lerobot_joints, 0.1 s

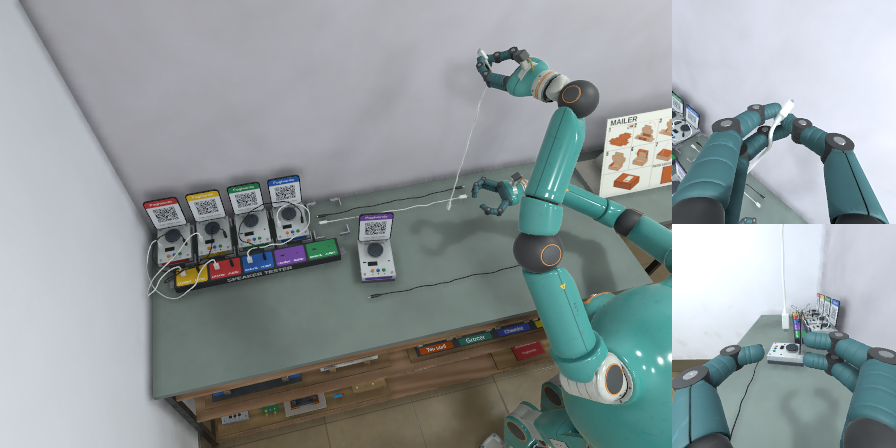R joints 62 42 -28 90 -62 35 -148, 609 -3 244, 33 94 0, 94 -33 1, 38, tips 0 -28 129, 12 27 131, -12 27 130. L joints 151 41 -66 50 -120 74 -23, 651 79 751, 98 -4 -20, 6 -89 45, 0, tips 0 5 143, 12 -11 147, -12 0 141. Torso joints 437. Base. Camera 83 878 1388, 49 -33 -80, -57 -82 -1
{"right_j1.pos": 61.7, "right_j2.pos": 41.8, "right_j3.pos": -28.2, "right_j4.pos": 90.1, "right_j5.pos": -61.8, "right_j6.pos": 35.0, "right_j7.pos": -148.0, "right_grip.pos": 30, "right_thumb_x.pos": 0.0, "right_thumb_y.pos": -28.3, "right_thumb_z.pos": 129.3, "right_index_x.pos": 11.5, "right_index_y.pos": 26.9, "right_index_z.pos": 130.6, "right_middle_x.pos": -11.5, "right_middle_y.pos": 26.6, "right_middle_z.pos": 130.2, "left_j1.pos": 150.5, "left_j2.pos": 41.5, "left_j3.pos": -66.4, "left_j4.pos": 50.3, "left_j5.pos": -120.1, "left_j6.pos": 73.7, "left_j7.pos": -22.9, "left_grip.pos": 0, "left_thumb_x.pos": 0.0, "left_thumb_y.pos": 4.8, "left_thumb_z.pos": 143.1, "left_index_x.pos": 11.5, "left_index_y.pos": -10.5, "left_index_z.pos": 147.1, "left_middle_x.pos": -11.5, "left_middle_y.pos": 0.3, "left_middle_z.pos": 141.4, "t1.pos": 436.5, "forward.pos": 0.0, "left.pos": 0.0, "turn_left.pos": 0.0}

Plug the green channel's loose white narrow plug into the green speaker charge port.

{"right_j1.pos": 63.0, "right_j2.pos": 39.9, "right_j3.pos": -29.8, "right_j4.pos": 89.1, "right_j5.pos": -63.7, "right_j6.pos": 32.5, "right_j7.pos": -147.1, "right_grip.pos": 30, "right_thumb_x.pos": 0.0, "right_thumb_y.pos": -27.8, "right_thumb_z.pos": 129.4, "right_index_x.pos": 11.5, "right_index_y.pos": 27.3, "right_index_z.pos": 130.5, "right_middle_x.pos": -11.5, "right_middle_y.pos": 26.7, "right_middle_z.pos": 130.1, "left_j1.pos": 150.5, "left_j2.pos": 41.6, "left_j3.pos": -66.4, "left_j4.pos": 50.4, "left_j5.pos": -120.1, "left_j6.pos": 73.7, "left_j7.pos": -23.0, "left_grip.pos": 0, "left_thumb_x.pos": 0.0, "left_thumb_y.pos": -20.0, "left_thumb_z.pos": 126.2, "left_index_x.pos": 11.5, "left_index_y.pos": 16.1, "left_index_z.pos": 133.0, "left_middle_x.pos": -11.5, "left_middle_y.pos": 10.9, "left_middle_z.pos": 135.2, "t1.pos": 436.5, "forward.pos": 0.0, "left.pos": 0.1, "turn_left.pos": 0.0}
